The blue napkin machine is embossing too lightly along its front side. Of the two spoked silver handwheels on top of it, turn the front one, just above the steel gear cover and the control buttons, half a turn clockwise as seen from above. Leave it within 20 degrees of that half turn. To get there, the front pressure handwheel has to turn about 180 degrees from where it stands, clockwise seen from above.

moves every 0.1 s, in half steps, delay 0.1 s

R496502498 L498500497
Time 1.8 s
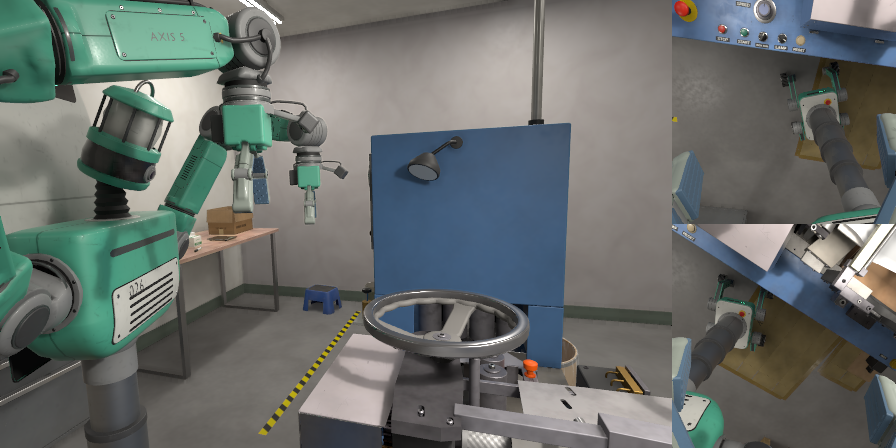C507 R475509383500600500504500400116e419479320 L486527488500600500504500400116e418463536

L498500497 B503502495
B511508482
B522515465
B533522449
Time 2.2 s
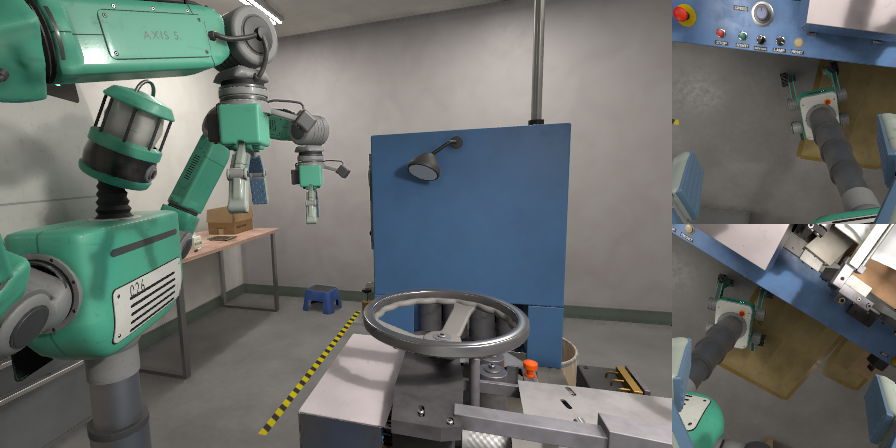C507 R475509381500600500501500400116e418479320 L488527486500600500501500400116e421463536

B540527437
B544529432
B544528431
B540525437
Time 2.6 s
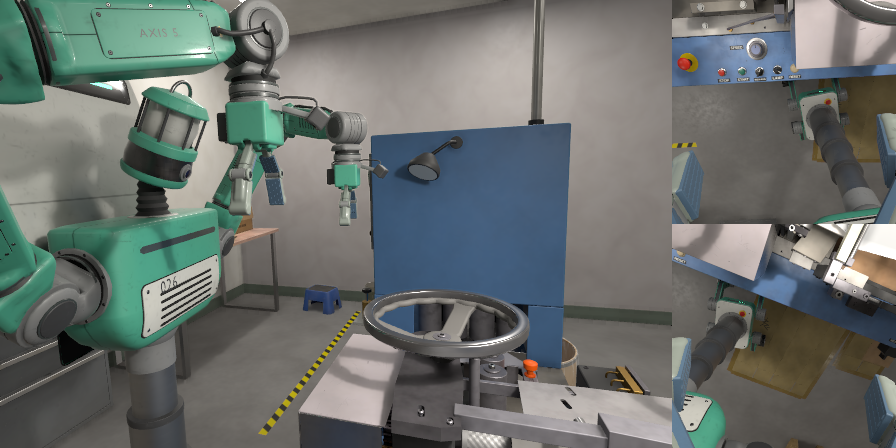C507 R480509377500600500483500401116e413478326 L512528478499600500483499401116e451463538

B533520447
B524514462
B512507480
hold
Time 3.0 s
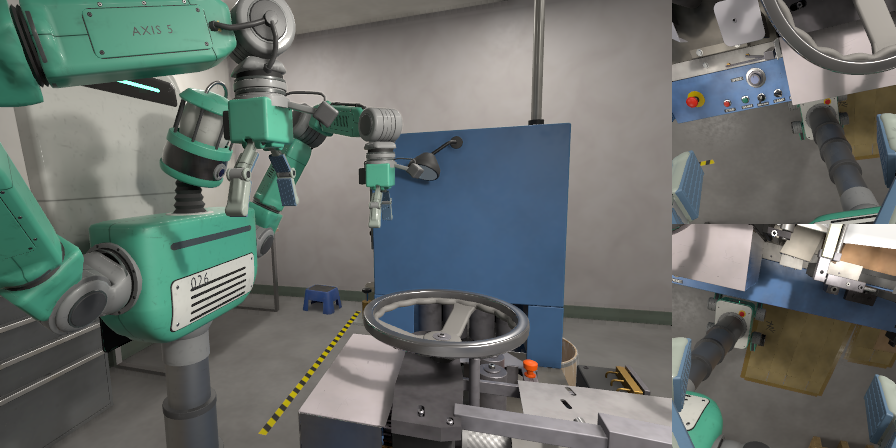C507 R482509371500600500470500405116e406479329 L528528466499600500469499405116e478463533

hold
hold
hold
hold
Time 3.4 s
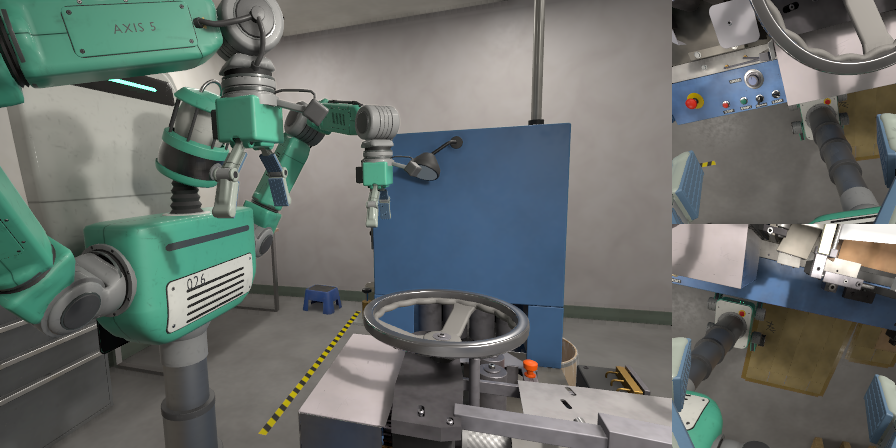C507 R479509370500600500469500405116e405479329 L525527465500600500469500405116e479463532

hold
hold
hold
hold
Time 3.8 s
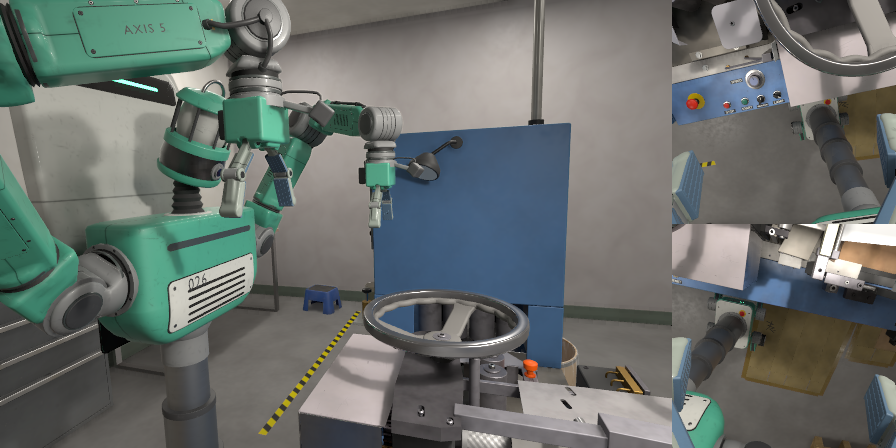C507 R481509371500600500469500405116e406479330 L527528466500600500469500405116e480463534

hold
R501510497500500500460 L497506495500498500460
R506516501500498500460 L497510495500494500460
R520528506500496500460 L496516491500486500460
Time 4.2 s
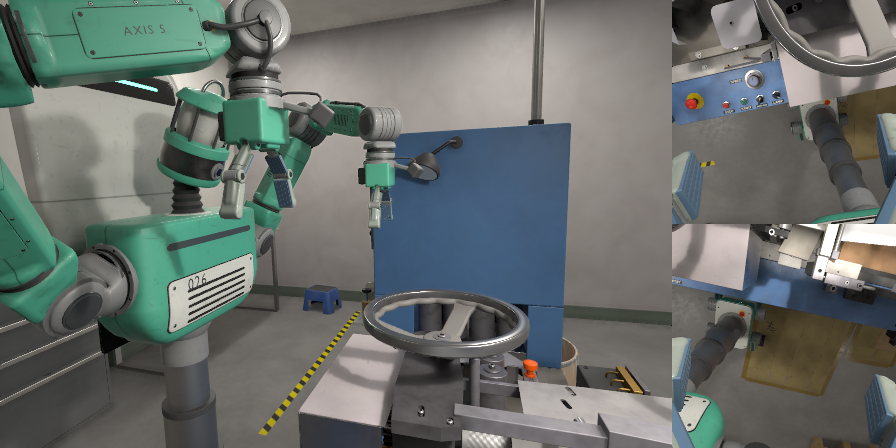C507 R481510371500600500469500405116e407479330 L526528466500600500470499405116e480463533

R538538511500494500460 L496522483500478500500
R559548516500492500470 L494530473500466500500
R575552520502490499500 L492534467500456500460
R588556524502488499500e598504543 L490534463502450499500
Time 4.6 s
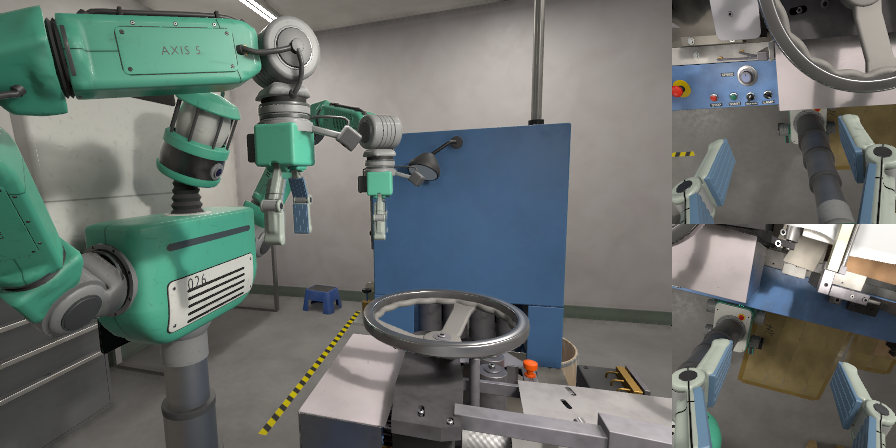C507 R491518374499600500474500403072e413479332 L526533462499600500489500401076e479463529

R591556526501488497500e604510549 L490534463502446499500
R595556528499486498500e606516555 L491532461499444498500
R595556528499486498500 L491532461499444498500
R596558530501486497500 L491532461500446500500
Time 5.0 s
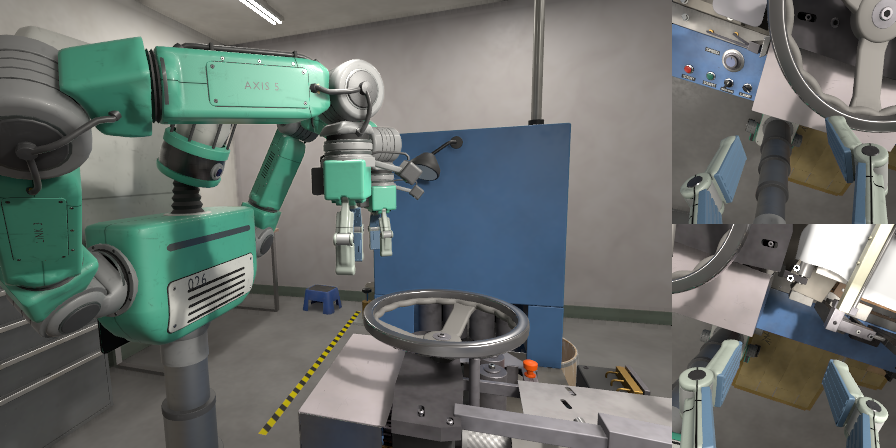C507 R511529379499600500483500401065e431482338 L525540454500600500527500404063e476462519

R595560528501488497500 L491534461500446500500e499506465
R595562528501488497500 L491536461500444500500
R595564528501486497500 L491536461499444498500
R591566526501486497500e595562579 L490538463499448498500
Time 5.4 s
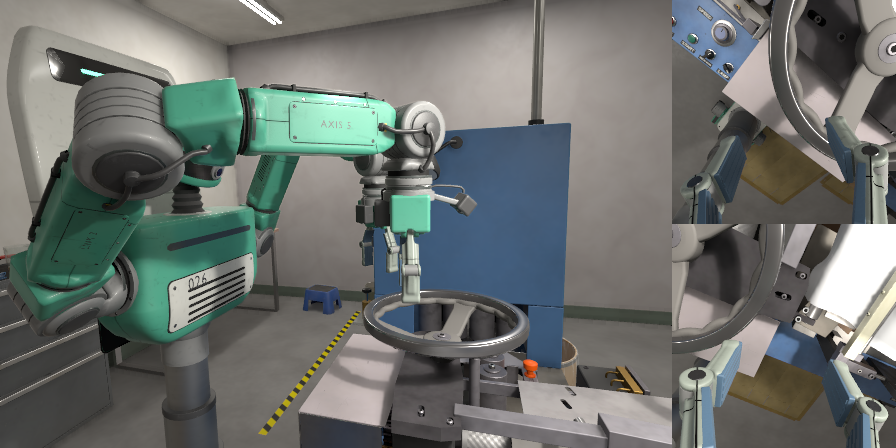C507 R531541385499600500492500400065e449488349 L523547447500600500562501422063e473463507

R582566523501488497500e588566579 L490540466500454500500
R563564519501492497500e573562567 L492542474500462500500
R547562512499494498500 L493544478500472500500e519512490
R526562507499496498500 L494548487499484498500e535514506
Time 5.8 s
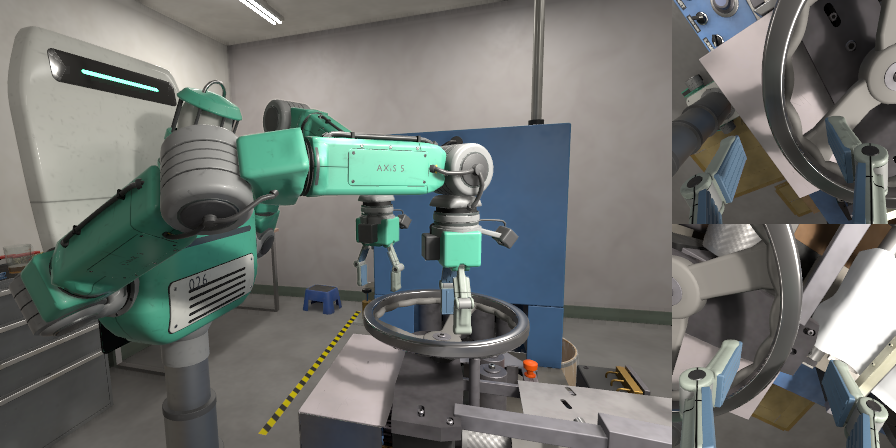C507 R548554390499600500500500400065e464500360 L522555441500600500583500445063e470466497

R509562503 L496554493500492500500e537514509
R500556500 L495554496e532514505
R496550498 L495550496
R495538496 L496540498
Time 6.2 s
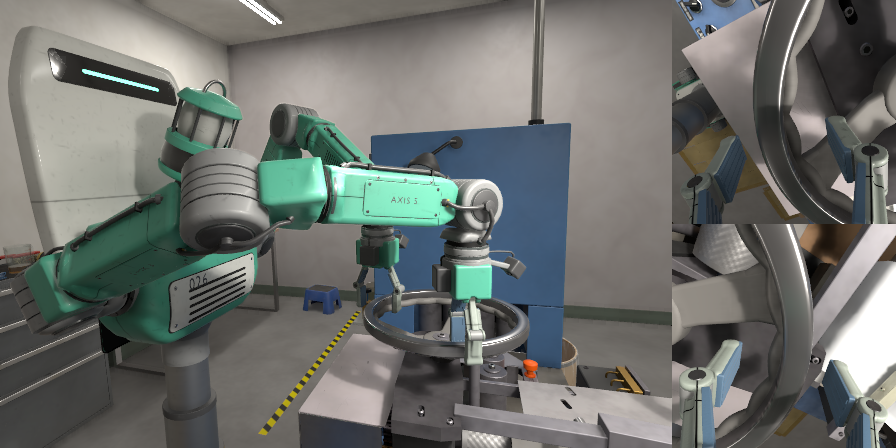C507 R551566391499600500501500400065e468506362 L522566440500600500586501450063e474469494

R495528496 L499528498499500498500
R493514497
R494506499 L496506498
hold
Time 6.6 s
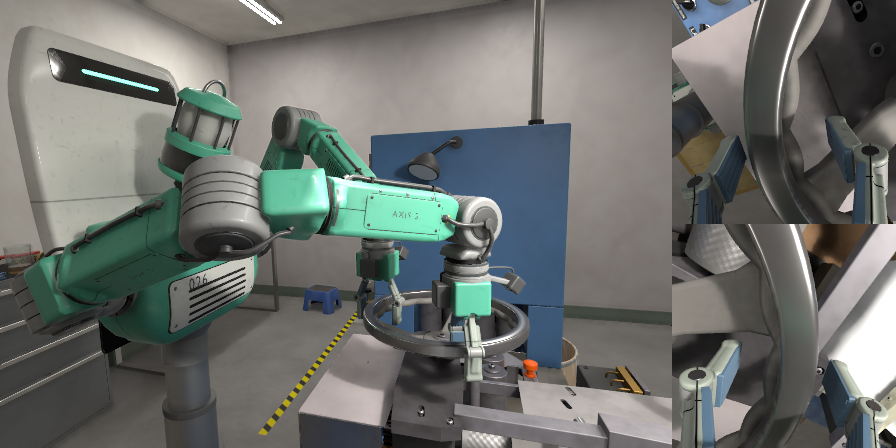C507 R550571391500600500501500400065e469508361 L522571440500600500586500450063e476470493

hold
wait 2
R493502497
L496500498
R492502496
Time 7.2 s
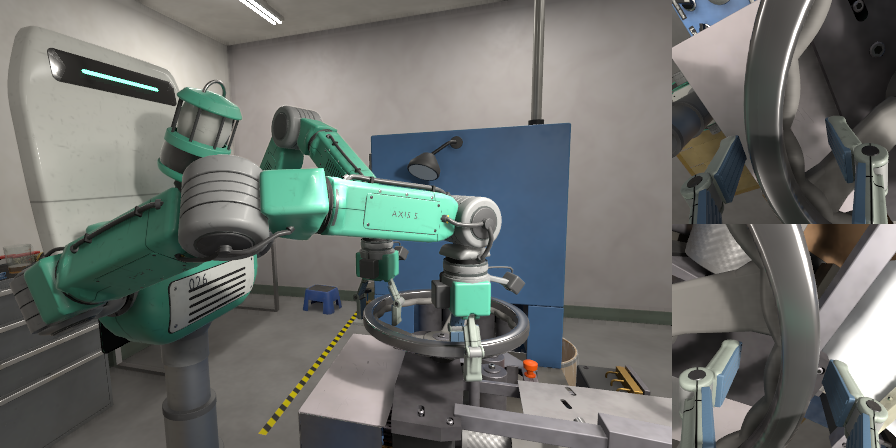C507 R550571391500600500501500400065e469508361 L522571440500600500586500449063e476470493

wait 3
R496502498500500500460 L496500498500500500460
R496502498500500500460 L496500498500500500460
R494502499500500500460 L496500498500500500460
hold
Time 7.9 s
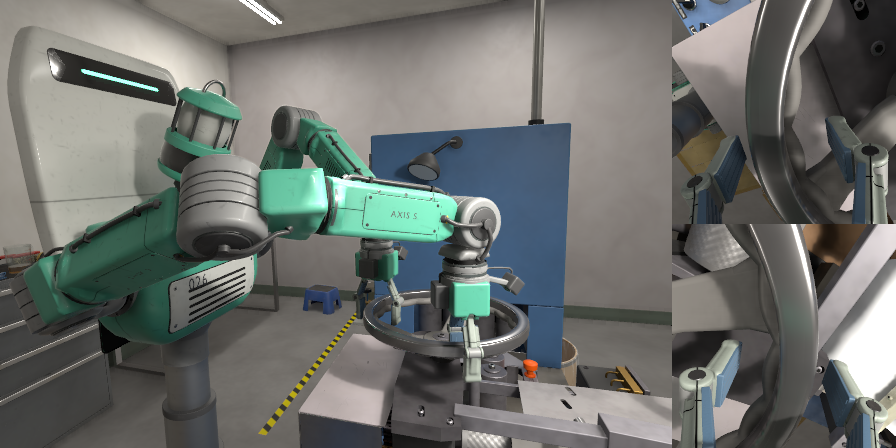C507 R550571391500600500501500400065e469508360 L522571440500600500586500450063e476470493

R496500498502500499460
R496500498502500499460
R496502498500500500475 L499502498500500500460
L499502498500500500469
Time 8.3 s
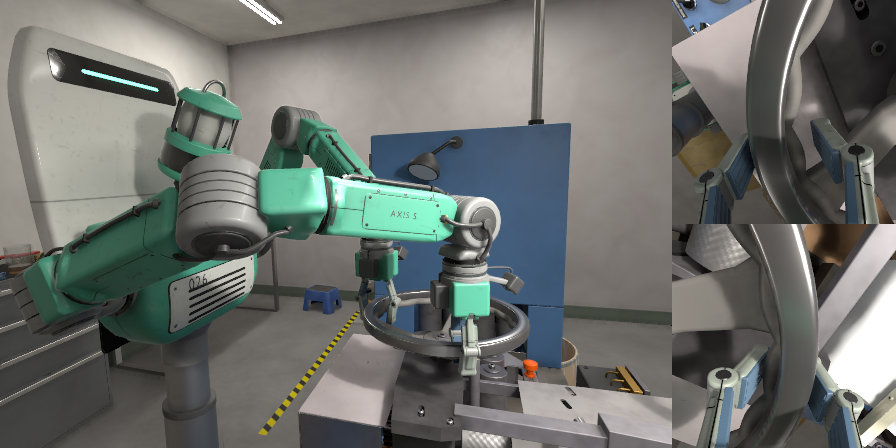C507 R550571391500600501501501400025e468508360 L521571440500600500586500449030e476470493

hold
hold
R495500496500504500500 L502500499500502500500
R492500498500510500500 L501500502501506502500
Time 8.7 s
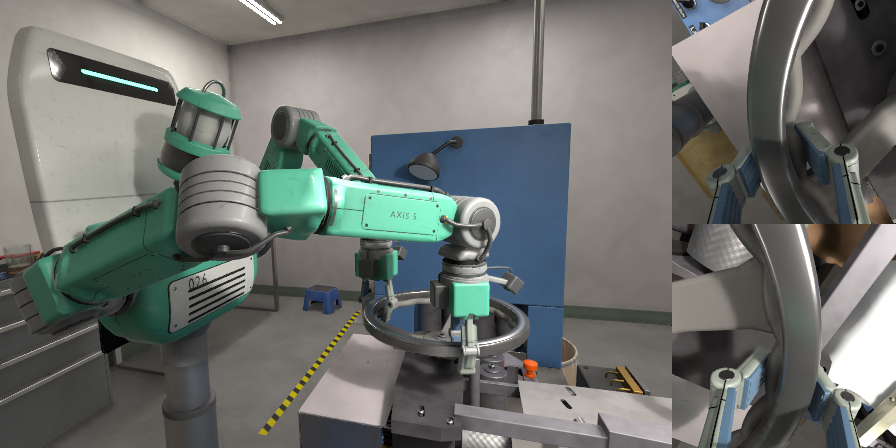C507 R550571391500600501501501400019e469508360 L521571440500600500586500450020e476470493

R484500498499520498500 L504500507501514502500
R478500500497532499500 L509500513500526500500
R469498501497540499500 L514500522500536500500
R462498501497544502500 L520500527501544502500
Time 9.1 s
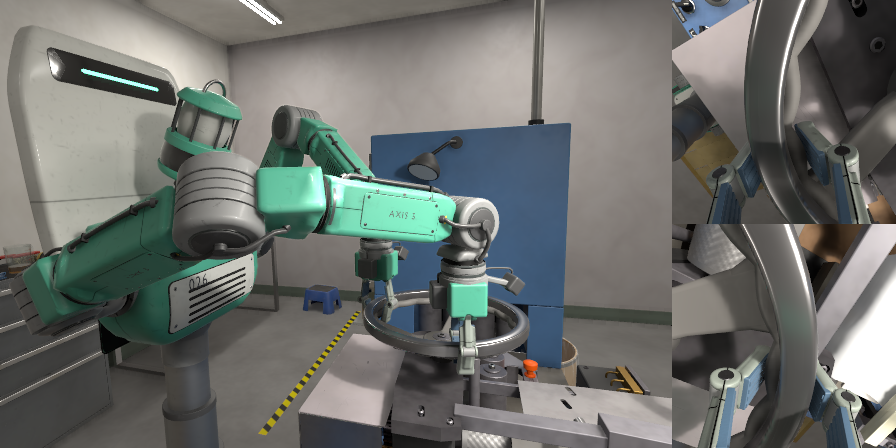C507 R550571391501600502493502400021e468507359 L521571440500600500584500445021e476470494

R456498503497546502500 L524500532501548502500
R452498503495546503500e494482506 L528500535503548501500
R447498506496546505500 L534500537503548501500
R443498511496548505500 L540500538503548501500
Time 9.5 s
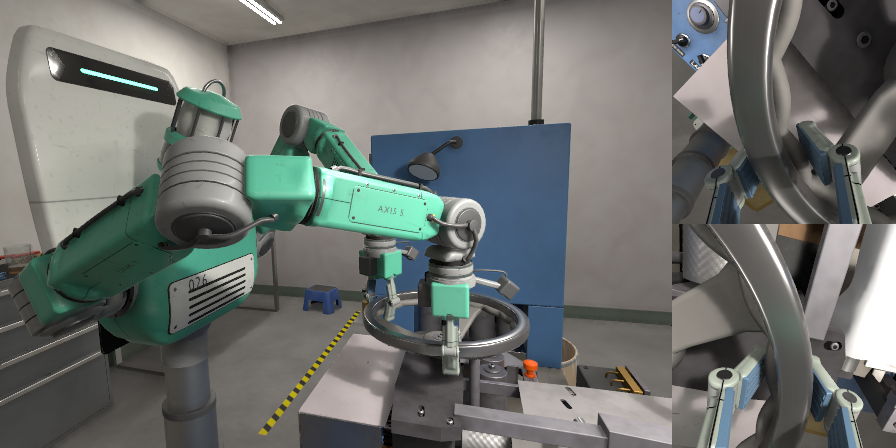C507 R545571392502600502467503406023e464503357 L524571444500600499566499425023e481470500

R441498515496546505500 L544500538503550501500e558522555
R441498520498546504500 L548500536503548501500e560526554
R442498524499544506500 L551500534503548501500e556528549
R442498529499544506500 L553500530503548498500e553530544
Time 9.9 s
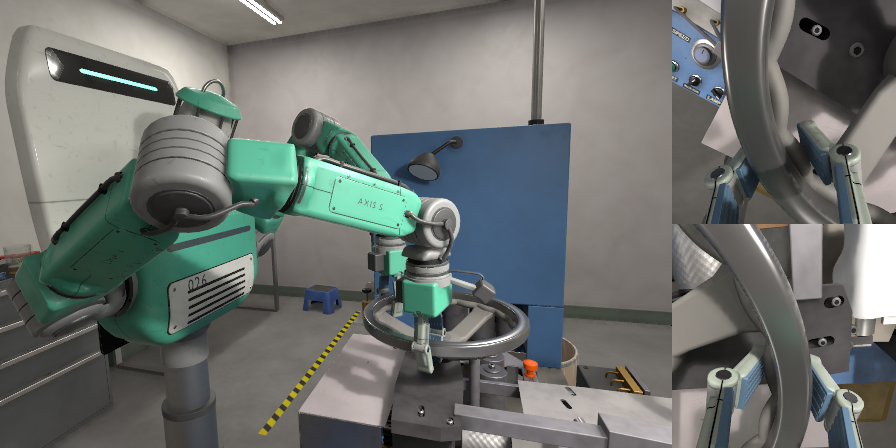C507 R537571394503600501441502420024e460497355 L530571450499600499542499409024e488472508

R444498532499544506500 L555500526502546496500
R447498535499542506500 L558500522501546497500
R447498540499542506500 L560500518501546497500
R450498545502542506500 L562500514501544497500
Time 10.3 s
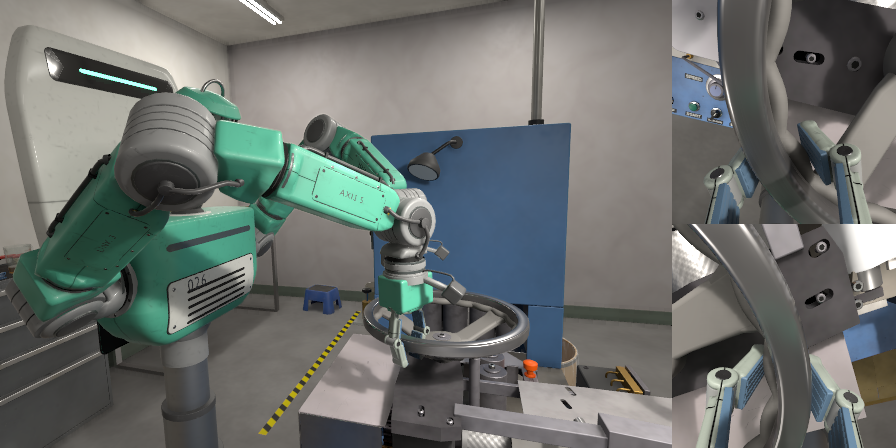C507 R529571399503600500420502440025e456491357 L538571454499600500514500401025e495476514

R453498548502542506500e502480539 L564500510501544497500
R456498550502542506500e506484542 L564500506501544497500
R460498553502542506500 L565500500501546497500
R464498555502542506500 L564500496501546497500
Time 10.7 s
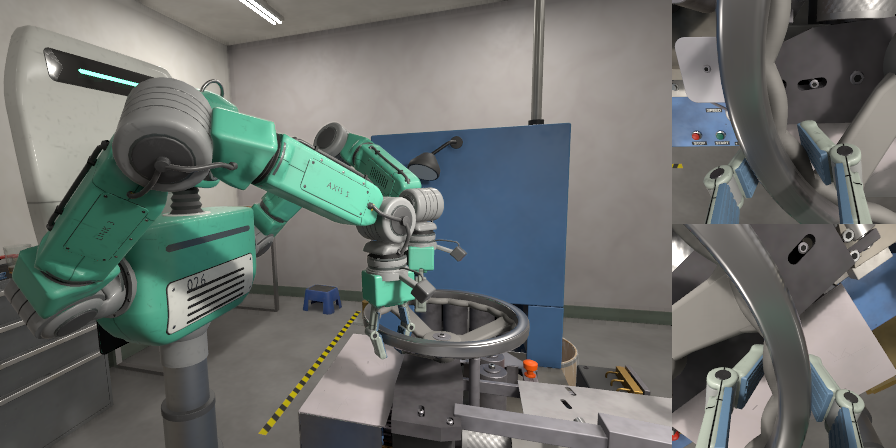C507 R523571405502600500406502465025e454486361 L547571456499600500486500401025e501481517

R468498557502540506500 L564500491498546497500
R472498559503540505500 L563500487498544497500
R477498563503542505500 L564500484498546497500
R481498565502542503500e513494563 L562500478499546496500
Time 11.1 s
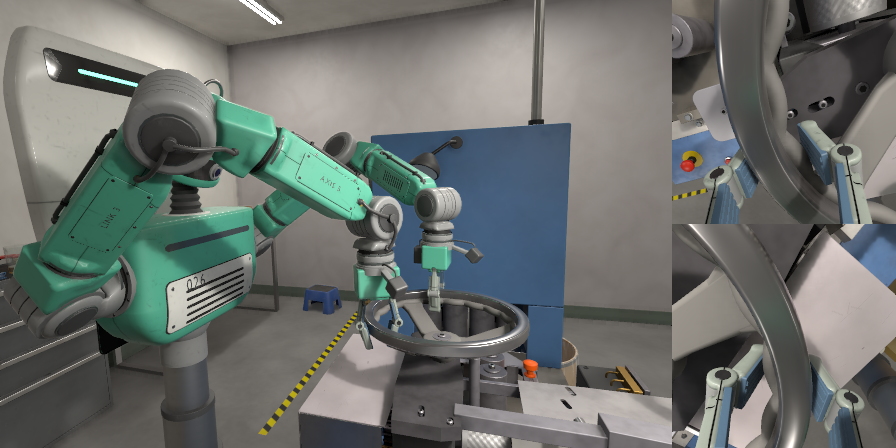C507 R519571413502600499400502493026e453481369 L556571456498600500459499409025e507488517

R485498565502542503500 L562500474499546496500
R491498566504540502500 L559500470499544496500
R495498565504540502500 L556500465498544497500
R499498568504540502500 L554500462498546497500
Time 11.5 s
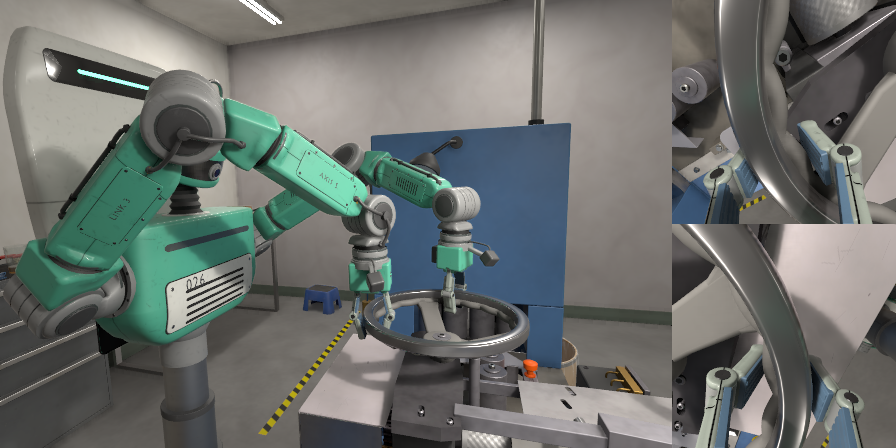C507 R518571422501600499402502521026e454479378 L564571453498600501435500424025e511496513

R504498564504540502500 L550500460498544497500
R506498560504536502500 L543500460498540497500
R507498551506528501500 L536500464498532497500
R507498543506520501500e516514539 L530500469498524497500
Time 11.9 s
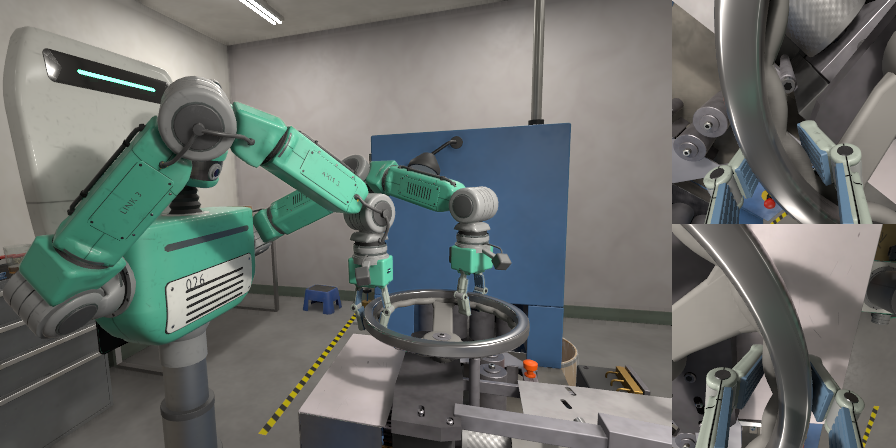C507 R518571431501600498411501546026e455478388 L571571448498600501417499444025e514504506

R506498534504514499500e515514531 L523500473499518496500
R504498528
hold
hold
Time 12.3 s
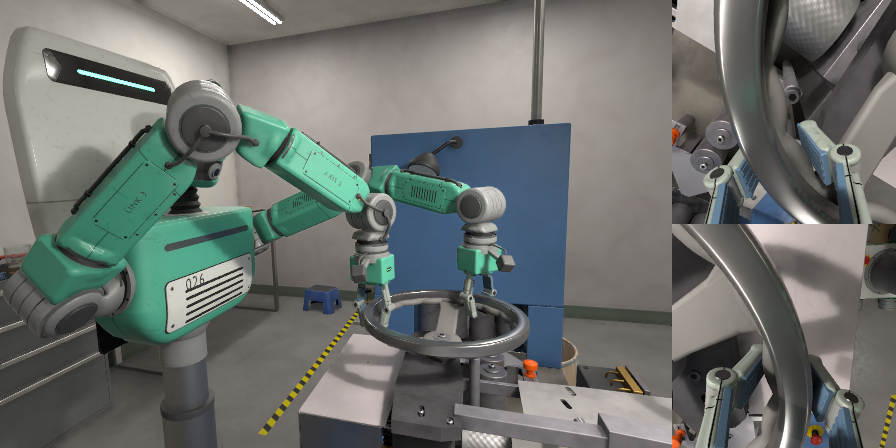C507 R519571434501600499416501554026e455478391 L574571446499600501412499452025e515507502

R503498522504502502534 L513500484498506497535
hold
hold
L506502491
hold
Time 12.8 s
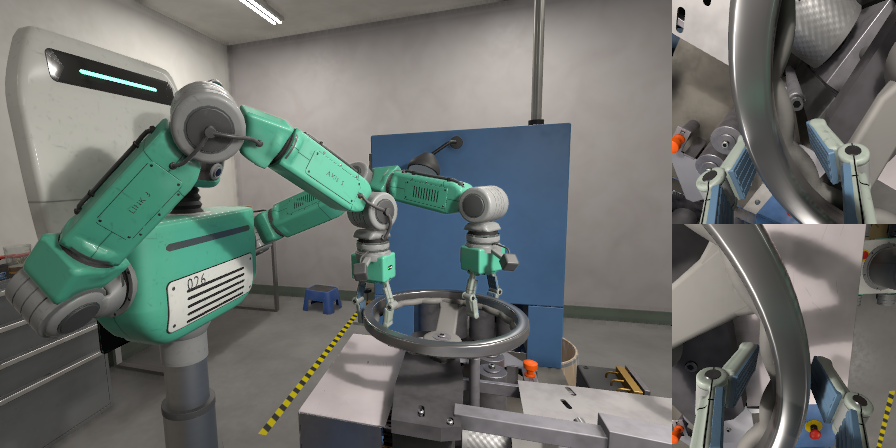C507 R520571437500600500416500554054e456479392 L576571444500600499412499453050e514508501

hold
R489492491502492499500 L488490500502492499500
R488480479502476499500 L485480510500476500500
R486470461500456500500 L474470522500456500500e501464552
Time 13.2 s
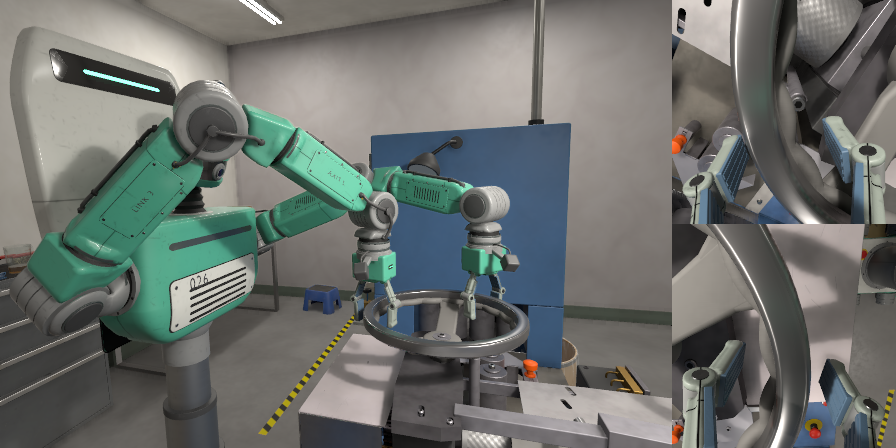C507 R520570437500600500415500553060e455478391 L576571444500600500412500453060e514508500

R480468444500438500500 L458464535500436500500e495446568
R483476430499424498500 L443472540500422500500
R491488417499414498500e509524430 L431484541500414500500
R502498412500412500500e516538430 L421496533501414502500
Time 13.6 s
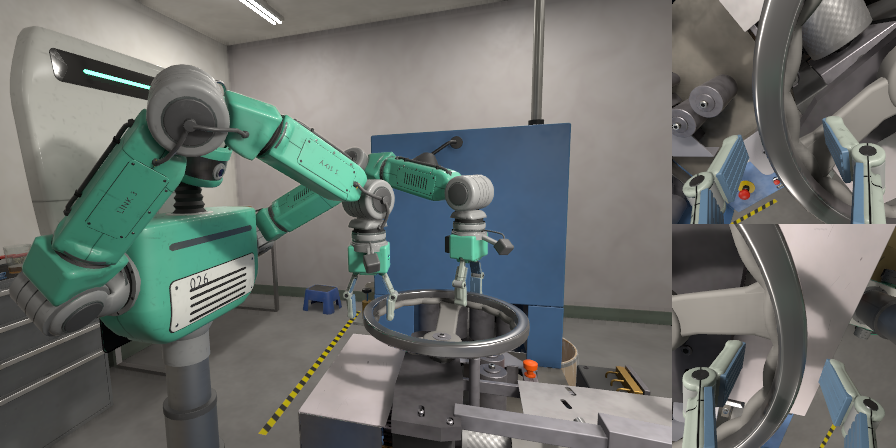C507 R517564427501600501401501515060e451476378 L568564451500600500439500421060e511495510

R515502411500418500500e521544438 L417500523501416502500
R527506417498424501500e525546455 L417502512500422500500
R534510427498428501500e532550472 L417506502500428500500
R537518440500436500500e536550486 L425516492501436502500
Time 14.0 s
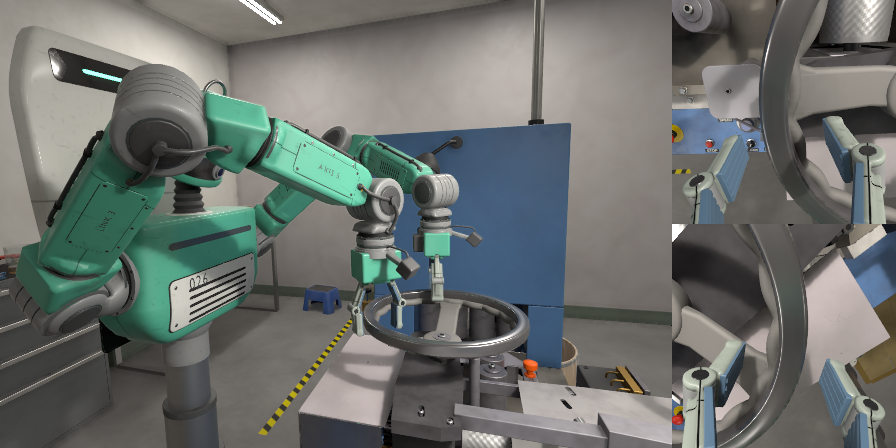C507 R520564409500600501409501458060e452483360 L552564456500600500493500400060e501481516

R536528452499446498500e538548496 L438526486501446502500
R531532467499460498500 L456530484500460500500
R519528482499474498500 L472526487500474500500
R509518492500488500500 L484518494498486501500
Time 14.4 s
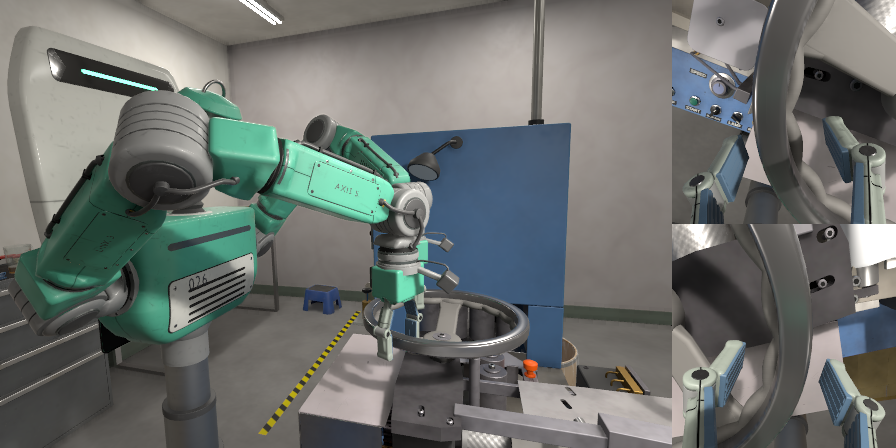C507 R528569399500600501433500426060e456492354 L540569454500600500532500405060e493475512

hold
hold
R497500499499500498500
hold
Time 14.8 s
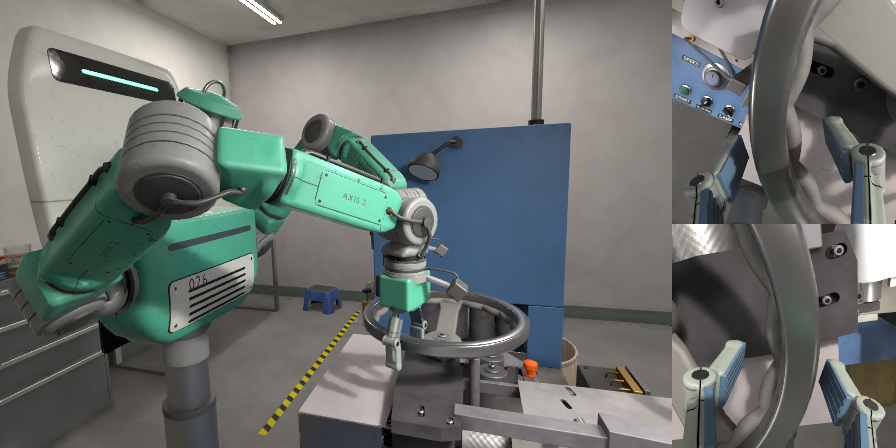C507 R529571398500600501437500423060e457494354 L538571454500600500538500407060e493475511

R496502498500500500460 L498500497500500500460
R496502498500500500460 L498500497502500499460
R496502498500500500460 L496502498502500499460
hold
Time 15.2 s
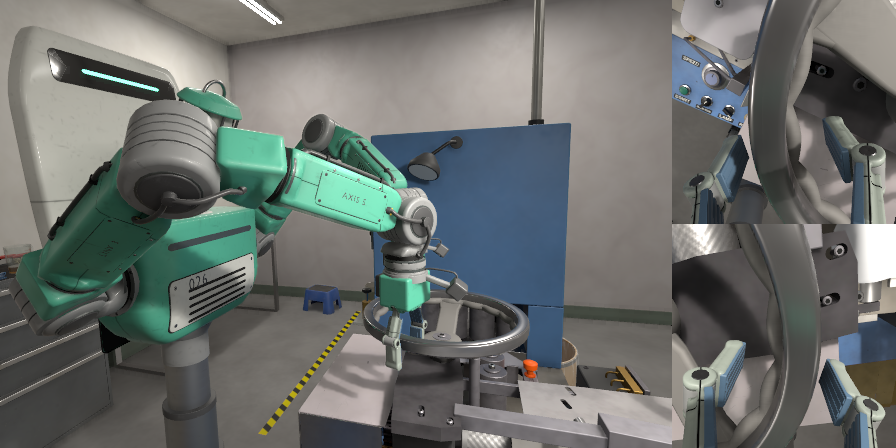C507 R529571399500600500437500422060e457494354 L538571454500600500538500407060e493475511

R496502498500500500460 L497500499500500500460
R496500498500500500468 L499500498500500500477
hold
hold
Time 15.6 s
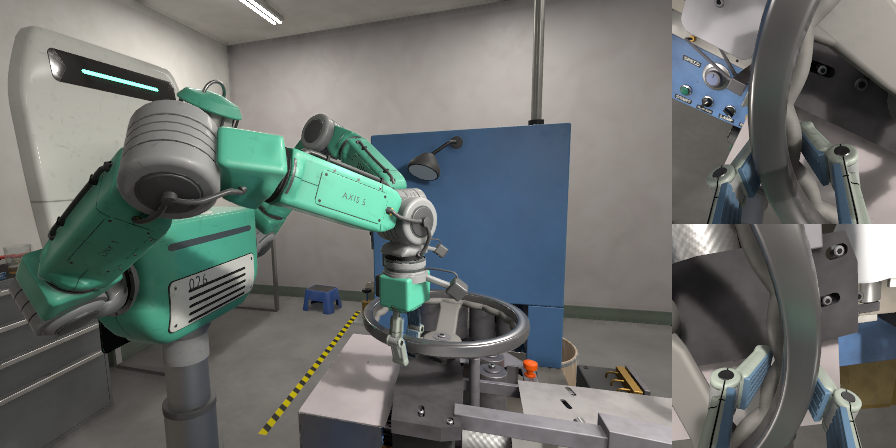C507 R529571399500600500437500422021e457494354 L538571454500600500538500407020e493475510

hold
hold
R494500499499502498500 L501500497501504502500
R491500501499508498500 L504498499501510502500
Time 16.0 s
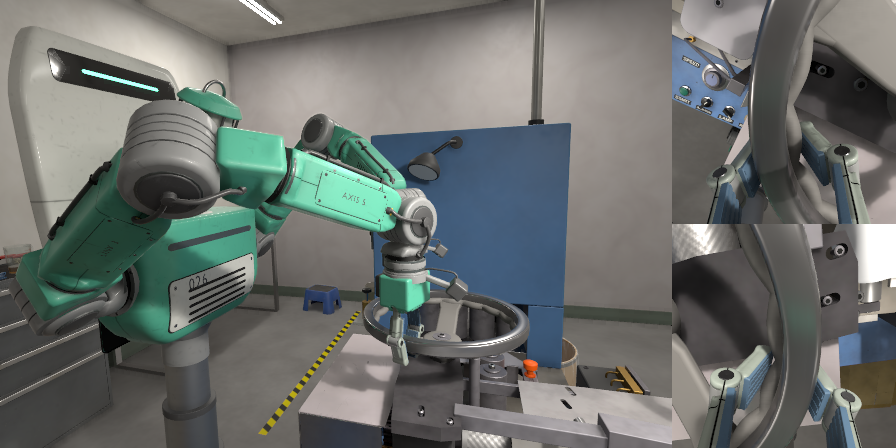C507 R529571399500600500437500422020e457494354 L538571454500600500537500407020e493475511

R487500506499516498500 L510498501501518502500
R481500510498526501500 L518498502500526500500
R475500517497532502500 L528498506503534501500
R469500525498538504500e508486538 L537498509502544499500
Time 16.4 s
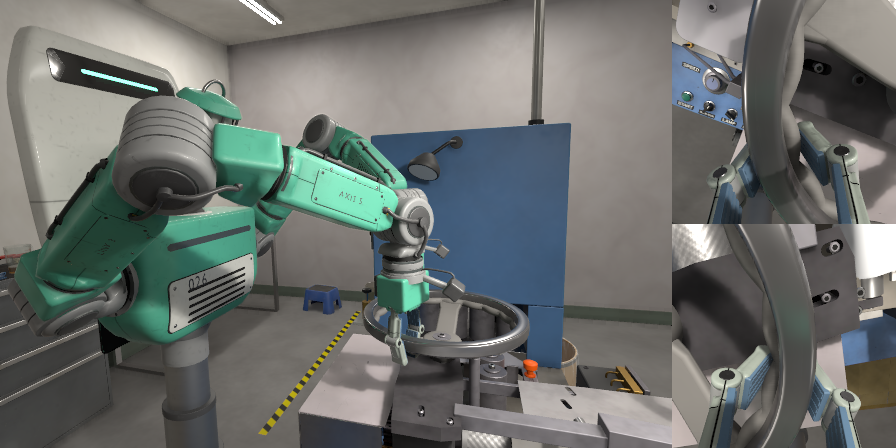C507 R529571399502600501430502429019e456493354 L538571454500600499530499405020e494475512

R463500531498540504500e509484539 L545498511502548499500
R462500537499542506500 L552498509502550499500
R461500543499546506500 L555498507503550498500
R460502548499546506500 L560498504502550496500
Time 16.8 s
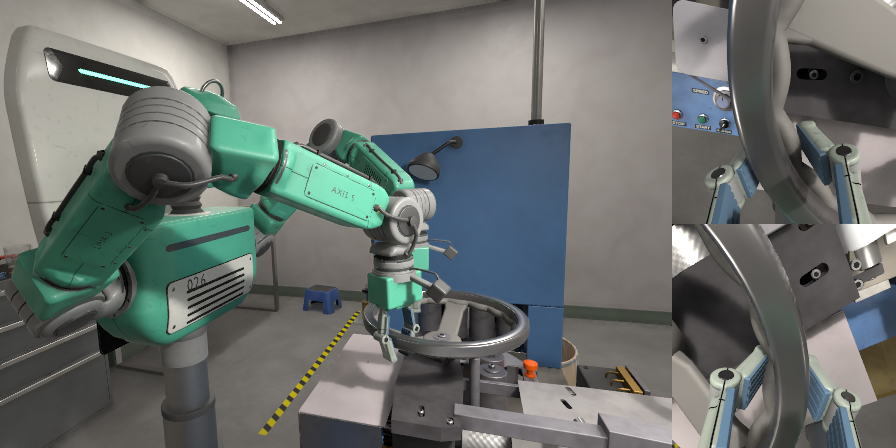C507 R526571402503600500415503447021e455489357 L542571455499600499505500400023e499479516

R463502553499546506500 L562498500502548496500
R465502556501546504500e510482556 L563498497501548497500e543548510
R470502560501544504500 L564498491501548497500e542552506
R473502564502544503500 L566498488501548497500e539552498
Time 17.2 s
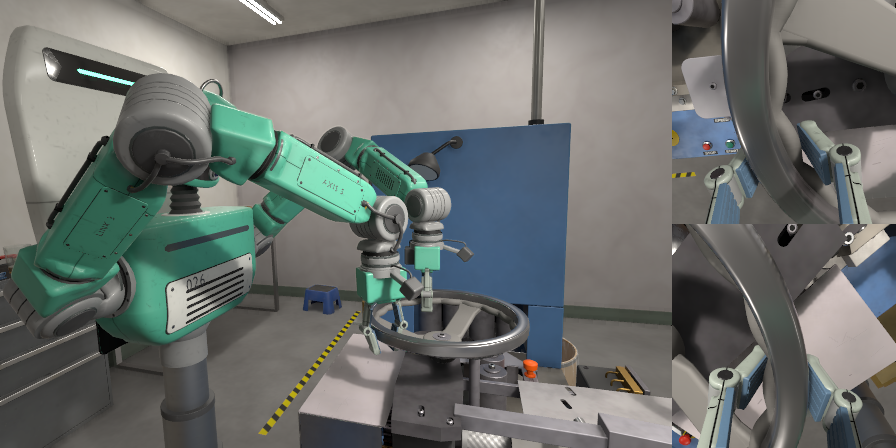C507 R521571408503600499404502474022e454484363 L550571456499600500477500403024e504484518

R478502565502544503500 L563498483501546497500e535550491
R482502567502542503500 L562498478499546496500
R486502566502542503500 L560498475498546497500
R492502568504542502500 L559498470498548497500
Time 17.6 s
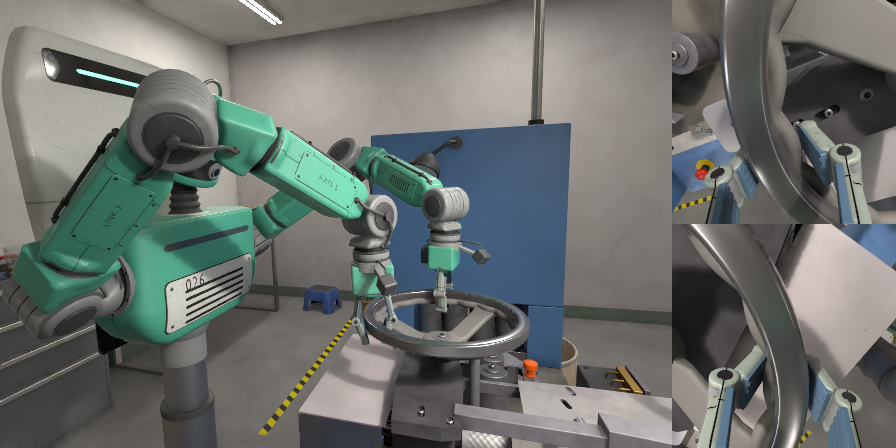C507 R518571417502600498400502502022e454480372 L559571455499600501451500413024e510492516

R497502569504542502500 L556498465499546498500
R502502568504542502500 L554498462501546497500
R506502568504542502500e519510569 L552498459499548496500
R512502569504542502500e521514568 L548498454498548497500
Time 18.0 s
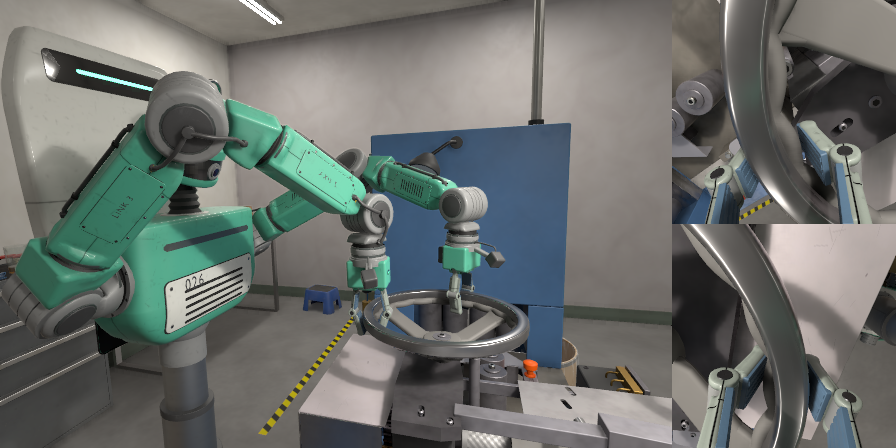C507 R517571426501600498404502529022e454478382 L567571451498600501429500429024e513500511

R515502567506540501500 L546498453498544497500
R518502560504536499500 L538498453498540497500
R517502551504528499500 L530498459498534497500
R516502542504522499500 L523498463498528497500
